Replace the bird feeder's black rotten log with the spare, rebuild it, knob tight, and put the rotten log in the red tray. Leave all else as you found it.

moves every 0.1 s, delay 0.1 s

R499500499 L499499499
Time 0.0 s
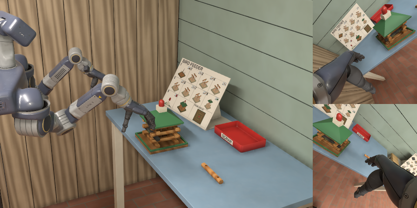C524 R482696641500600500592500538096t515488623i521606624m504606625r487607622l472604602e403693645 L432701745500600500408500462096t515512623i521394624m504394625r487393622l472396602e351703737

hold
Ri501500500r500489501l500498501
R500499498i502500500m501500500r500458494l502476507
Rm502500500r502437467l506446496 L500499498
Rm502500500r503449447l507439468
Ri501500500r502476456l505461455
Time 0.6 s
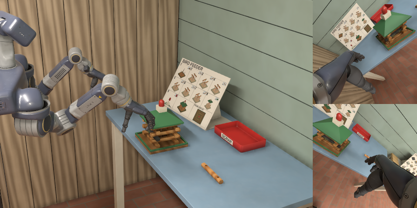C524 R482695641500600500592500538096t515488623i523605624m505606625r488551603l476563606e403693645 L432701745500600500408500462096t515512623i521394624m504394625r487393622l472396602e351703737

Rr501496479l501489465
Rl500501483
Rr500500498
Rr500501496l501500497
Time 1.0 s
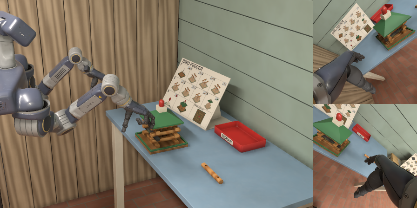C524 R482695641500600500592500538096t515488623i524605624m506606625r490539570l478539563e403693645 L432701745500600500408500462096t515512623i521394624m504394625r487393622l472396602e351703737

Li501500500r500511501l500502501
Rr500500498 Li502500500m501500500r500542494l502524507
Rr500500499 Li502500500m502500500r502564467l506554496
Lr503551448l507561468
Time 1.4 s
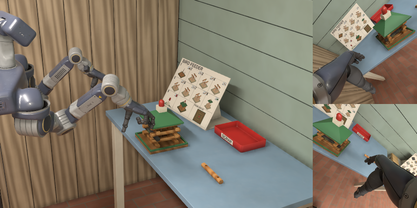C524 R482695641500600500592500538096t515488623i524605624m506606625r490540567l479539560e403693645 L432701745500600500408500462096t515512623i522395624m504394625r487409622l472402605e351703737

Lr502524456l504538454
Lr501504479l502511463
Ll500500484
Lr500499495l501500495
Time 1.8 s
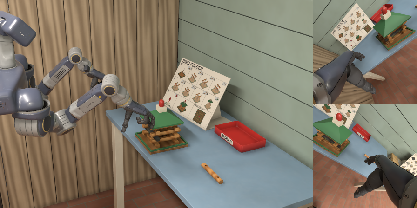C524 R482695641500600500592500538096t515488623i524605624m506606625r490540566l479539560e403693645 L432701745500600500408500462096t515512623i523394624m506394625r490461571l478461565e351703737

R500499499 Ll500500498
R502495499502501499500
R507489499504502497500e507498500
R512482500506503494500e512499498
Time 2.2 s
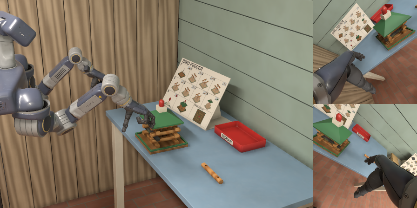C524 R483694641501600502593498537096t515488623i524605624m506606625r490540566l479539560e405692646 L432701745500600500408500462096t515512623i523394624m506394625r490460566l478461560e351703737

R516475500509503492500e516498498
R519467498511504491500e521496497
R522458497513505489500e526495496
R523451496515506487500e528494494
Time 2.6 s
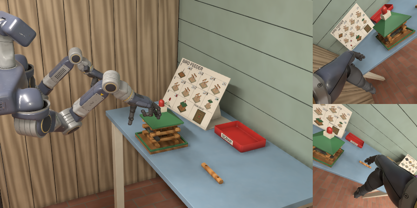C524 R491681642514598515594482530096t515488623i524605624m506606625r490540566l479539560e414690644 L432701745500600500408500462096t515512623i523394624m506394625r490460566l478461560e351703737

R523444493516506485500e532493491
R521437491517505483500e536492487
R518432489517504482500e539492483
R513428487517502481500e541491479
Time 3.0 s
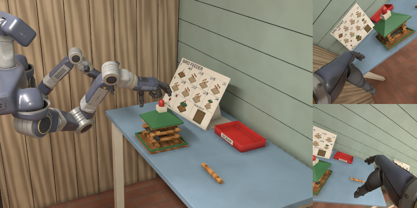C524 R501659641534588533589459517096t515488623i524605624m506606625r490540566l479539560e425688641 L432701745500600500408500462096t515512623i523394624m506394625r490460566l478461560e351703737

R506425486516501480500e541490475
R499425486515500480500e541489470
R492429488513497480500e541489464
R485435491511495481500e539489460
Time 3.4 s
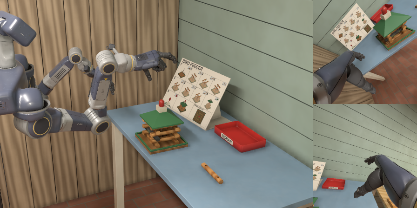C524 R505622636559562552571430502096t515488623i524605624m506606625r490540566l479539560e448681626 L432701745500600500408500462096t515512623i523394624m506394625r490460566l478461560e351703737

R480443496508494483500e536487455
R477453501505493486500e533487450
R477465505501491489500e529488447
R478478509499491492500e523487445
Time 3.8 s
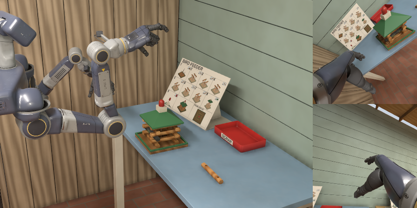C524 R497598636566542562553415500096t515488623i524605624m506606625r490540566l479539560e463675605 L432701745500600500408500462096t515512623i523394624m506394625r490460566l478461560e351703737

R481491512497491496500e517487445
R485503513494491500500e512485444
R491514512493493504500e508487441
R496523509493494508500e502485442
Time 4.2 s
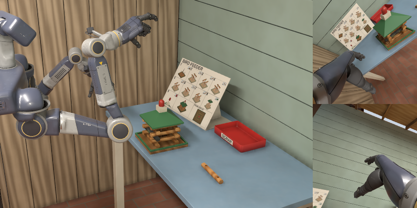C524 R490596641561543567549413511096t515488623i524605624m506606625r490540566l479539560e468670587 L432701745500600500408500462096t515512623i523394624m506394625r490460566l478461560e351703737

R501530506493496511500e497485447
R505535501493498514500e493486450
R507538497494499516500e490487453
R508538493495501516500e488488457
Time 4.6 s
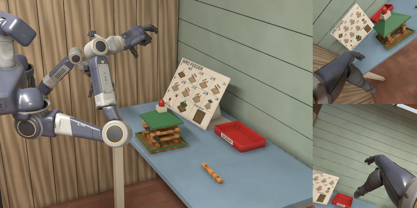C524 R491611644548561563563426524096t515488623i524605624m506606625r490540566l479539560e466662558 L432701745500600500408500462096t515512623i523394624m506394625r490460566l478461560e351703737

R509537489496503516500e488490464
R509534487497503516500e486490469
R508531486497504515500e486489471
R506527486498504513500e487490477
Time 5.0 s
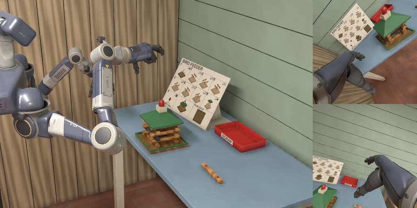C524 R494628639534574558580445524096t515488623i524605624m506606625r490540566l479539560e460657543 L432701745500600500408500462096t515512623i523394624m506394625r490460566l478461560e351703737

R504522488499504510500e490494484
R503517490499504508500e492496487
R502511492499503506500e495496493
R501505495e497498496
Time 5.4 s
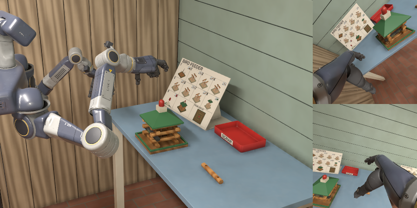C524 R496637635526579555588457520096t515488623i524605624m506606625r490540566l479539560e457655538 L432701745500600500408500462096t515512623i523394624m506394625r490460566l478461560e351703737

R500501498500500501500
hold
hold
hold
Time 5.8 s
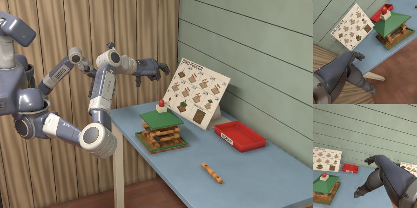C524 R497638634524580554589460520096t515488623i524605624m506606625r490540566l479539560e456655537 L432701745500600500408500462096t515512623i523394624m506394625r490460566l478461560e351703737

hold
hold
R498499499
hold
R498499499
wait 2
B501501500
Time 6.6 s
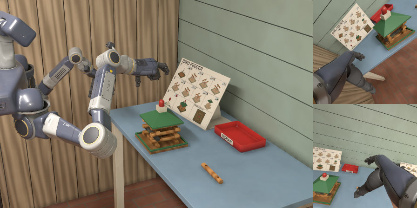C524 R496638634524580554589460520096t515488623i524605624m506606625r490540566l479539560e456655537 L432701745500600500408500462096t515512623i523394624m506394625r490460566l478461560e351703737

B505505501
B513514501
B522523502
B530531503
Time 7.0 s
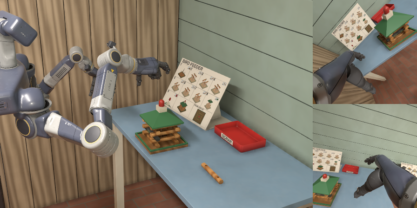C524 R499638640524580555589459520096t515488623i524605624m506606625r490540566l479539560e459655544 L434700751500600501408500462096t515512623i523394624m506394625r490460566l478461560e354703744

B537538504
B541542504
B543544504
B543545504
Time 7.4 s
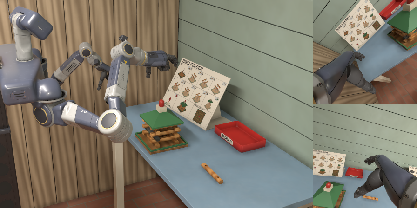C524 R508638667523580555589460521096t515488623i524605624m506606625r490540566l479539560e469655569 L442701776500600500408500460096t515512623i523394624m506394625r490460566l478461560e362703768

B541543504
B537539504
B533534503
B526527502
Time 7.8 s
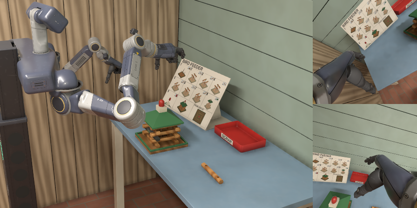C524 R516638691523580555589460522096t515488623i524605624m506606625r490540566l479539560e479655592 L449701800500600500409500459096t515512623i523394624m506394625r490460566l478461560e369703790

B518519502
B509510501
hold
hold
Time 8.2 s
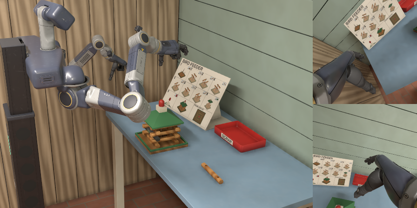C524 R519638699523580555589460522096t515488623i524605624m506606625r490540566l479539560e481655599 L451701808500600499409500459096t515512623i523394624m506394625r490460566l478461560e371703797

hold
hold
hold
hold
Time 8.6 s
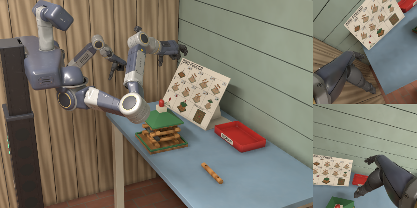C524 R519638698523580555589460522096t515488623i524605624m506606625r490540566l479539560e481655600 L451701807500600500409500459096t515512623i523394624m506394625r490460566l478461560e371703797

hold
hold
hold
hold
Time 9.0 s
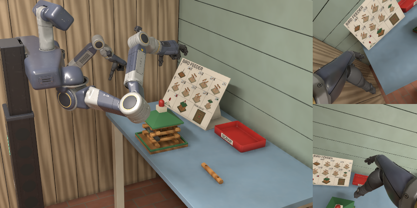C524 R518638698523580555589459522096t515488623i524605624m506606625r490540566l479539560e481655600 L451701807500600500409500459096t515512623i523394624m506394625r490460566l478461560e371703797

Re507513510
R499499500e515529526 Le501500500
Re519538539
Re516537543
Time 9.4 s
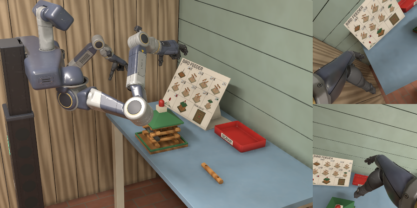C524 R518638698523580555589459522096t515488623i524605624m506606625r490540566l479539560e484661605 L451701807500600500409500459096t515512623i523394624m506394625r490460566l478461560e371703797

Re512534546
Re508530548
Re505526550
Re501521551
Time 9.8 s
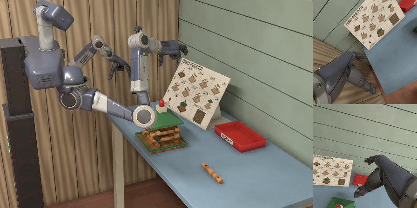C524 R518638698523580556589459522096t515488623i524605624m506606625r490540566l479539560e490678630 L451701807500600500409500459096t515512623i523394624m506394625r490460566l478461560e371703797

Re498517552
Re495513551
R499500499e492509550
Re489505549
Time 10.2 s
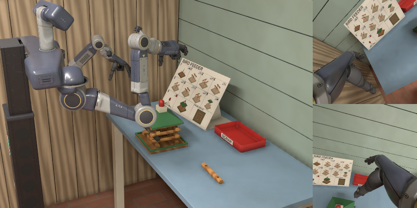C524 R519638698522580555589460522096t515488623i524605624m506606625r490540566l479539560e488684652 L451701807500600500409500459096t515512623i523394624m506394625r490460566l478461560e371703797

R499499499e487502548
Re485498546
Re483495544
Re480492544
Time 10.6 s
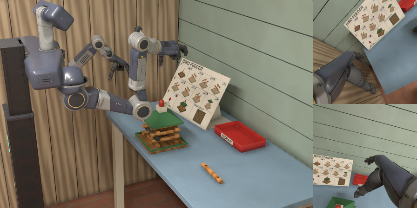C524 R519638698522580555589460523096t515488623i524605624m506606625r490540566l479539560e483684668 L451701807500600500409500459096t515512623i523394624m506394625r490460566l478461560e371703797

Re478489542
Re477486539
Re475483537
Re473479535
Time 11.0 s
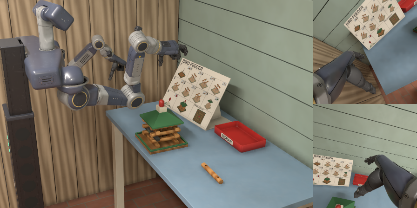C524 R518638698522580555589460523096t515488623i524605624m506606625r490540566l479539560e474679686 L451701807500600500409500459096t515512623i523394624m506394625r490460566l478461560e371703797

Rt500503501i500494501m500497500e473478531 L500499498t500497501i501506501m500503500
R499502500499503501500t500511501i500485501m500488500e480488520 L501499493500501500500t500489501i501515501m500512500
R498505501498506502500t500512501i500486501m500488500e488500509 L503498485500503500500t500488501i500514501m500512500
R497510502497509503500t500512500i500489500m500488500 L507496474500506500500t500488500i500511500m500512500
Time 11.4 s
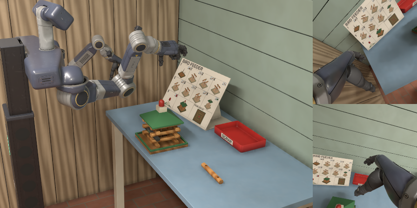C524 R518639699523581554590461521087t515495625i524594626m506599625r490540566l479539560e463671699 L451701805500600500408500460087t515505625i524405626m506401625r490460566l478461560e371703797

R496513504497512505500t500511500i500489500m500488500 L511495464500508500500t500489500i500504500m500512500
R495516507496514507500t500513500i500489500m500488500e484514508 L513495457500509500500t500494500i500504500m500505500
R494517508496516508500t500513500i500491500m500488500e477511512 L513495454500510500500t500494500i500504500m500505500
R494518509496516508500t500505500m500495500e475509512 L513494452500511500500t500487500i500506500m500505500r500500499l501500499
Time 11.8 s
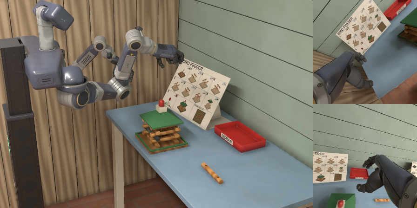C524 R516647701525586544596471502054t515512624i524580626m506582625r490540566l479539560e455678703 L457699787500600500404500474065t515493624i524414626m506413625r490460566l478461560e379702798

R494517508496516507500t500503500m500495500e474508511 L513494452500511500500t500498500i500501500m500502500r500501500
R495518507495516507500t500502500i500497500e475507510 L513495455500510500500t501485499i499508500m500508499r500500499
R495518507495516508500t501520497i499489498m500490498r500500498l500500498e476505509 L512495459500509500500t500505500i500499500m500499500r500500501
R495518507495516508500t500503500i500498500m500498500r500500499l500500499e477503508 L509496469500507499500l500500501
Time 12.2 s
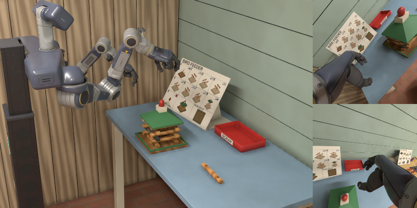C524 R514654704524591533597480483047t515515624i524576626m506578625r490540566l479539560e446680706 L462697770500600500401500487049t516483624i523419626m506419625r490460566l479461559e388699798

R495518508495516507500t500498500i500503500m500501500r500500501e478502507 L505497479500504499500e509491503
R494518508496516507500r500500501l500500501e480500506 L502498489500502500500e503491505
R494518508496516508500e483498505 Lt500501500
R495518508495516508500m500501500e485495505 Lr500500499
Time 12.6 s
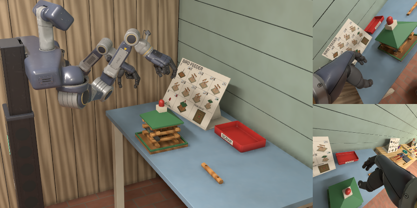C524 R512663708519596520590491458045t515517624i523577625m506577625r490540566l479539559e434681710 L465696762500600500400500493060t515491625i524416626m506415625r490460567l479461560e394695799

R496518507495516507500e486493505
R496518507496516507500e489493504
R495518507496516508500e492490504
R495518507496515508500e494488504
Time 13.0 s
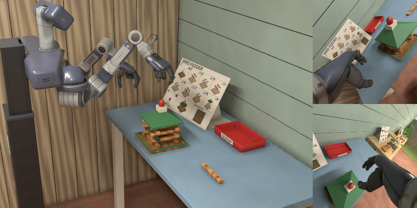C524 R510670711513599510580496440046t515517624i523577625m506577625r490540566l479539560e430678711 L465696762500600500400500493060t515491625i524416626m506415625r490460566l479461560e394695799

R496518506496515507500e498488503
R497517505496515507500e502488502
R497518504496514507500e503487502
R498520503497510505500e499490502
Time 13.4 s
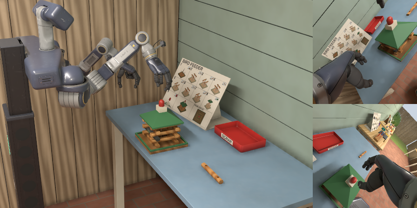C524 R508679714503600502564499423046t515517624i523577625m506577625r490540566l479539560e428673713 L465696762500600500400500493060t515491625i524416626m506415625r490460566l479461560e394695799

R498523503499505502500e493499501
R498522502e490502501
R498519500e492505500
R499511498e497503500
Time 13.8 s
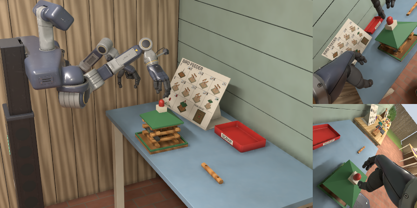C524 R508688716500600500558500419046t515517624i523577625m506577625r490540566l479539560e426672713 L465696762500600500400500493060t515491625i524416626m506415625r490460566l479461560e394696799

R499504498e500501500
hold
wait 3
L499499498
L499499497
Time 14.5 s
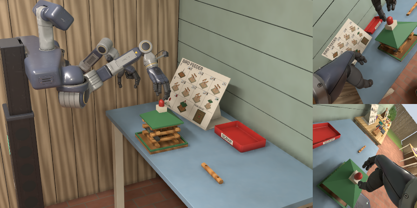C524 R507690716500600500558500419046t515517624i523577625m506577625r490540566l479539560e424673713 L465696762500600500400500493060t515491625i524416626m506415625r490460566l479461560e394696799

hold
hold
hold
R500506499500500501500t500505500i500495500m500495500
R500512499
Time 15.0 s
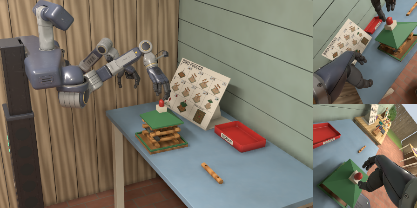C524 R507691716500600500558500419045t515517624i523577625m506577625r490540566l479539560e424673713 L465696762500600500400500493060t515491625i524416626m506415625r490460566l479461560e394695799

R500516499t500505500i500495500m500495500
R500516499t500504500i500495500m500495500
R500513498t500503500i500495500m500495500
R499509498t500503500i500495500m500495500
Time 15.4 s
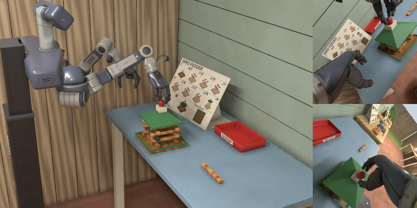C524 R508697716500600500558500419034t515522624i523571625m506571625r490540566l479539560e424677713 L465696762500600500400500493060t515491625i524416626m506415625r490460566l479461560e394695799

R499504499t500504500i500495500m500495500
R500501499i500495500m500495500
Rt500504500i500495500m500495500
Rt499504500i500501500m500501500
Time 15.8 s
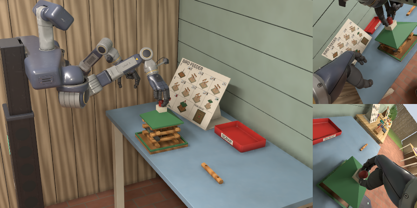C524 R508699716500600500558500419024t515526624i523565626m506565625r490540566l479539560e424678712 L465696762500600500400500493060t515491625i524416626m506415625r490460566l479461560e394695799

Rt500504499i500497499m500498499
Rt501514496i499493497m500494497r500501498l500500498
Rt502522493i498487496m500488495r500500497l501500497
R499499498500497500500t502523492i498487496m500487495r500500497
R499499498500483500500t503523492i498487496r500500497l501501497
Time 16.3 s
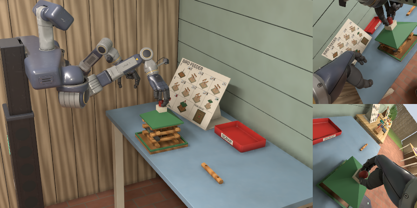C524 R508699716499600500558500419020t515529624i524564625m506564625r490540564l479539558e424678712 L465696762500600500400500493060t515491625i524416626m506415625r490460566l479461560e394695799

R499499499501468500500r500500497e480508499
R499499499501457500500t501524492r500500497l500500498
R500499500500450499500i498487496r500500497l500500498
R500499500500449499500e485500499
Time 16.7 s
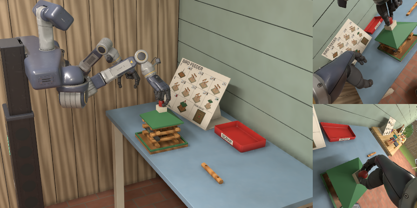C524 R508699716499600500591501459019t518529624i524563625m506562625r490540561l479540555e414683711 L465696762500600500400500493060t515491625i524416626m506415625r490460566l479461560e394695799

R499499499501450500500t499524492r500501497l500501498
R499500499501450500500
R499500499500449499500
R499500499500449499500r499501499l500501499e530484504
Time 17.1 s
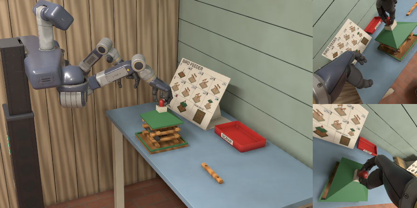C524 R508699716499600500597501524019t517529624i524563625m506563625r490541558l479541552e414680712 L465696762500600500400500493060t515491625i524416626m506415625r490460566l479461560e394695799

R500500499500448500500
R500500499500447500500
R500500499501447500500r500501499l500500499e548486494
R500500498501448501500e546478492
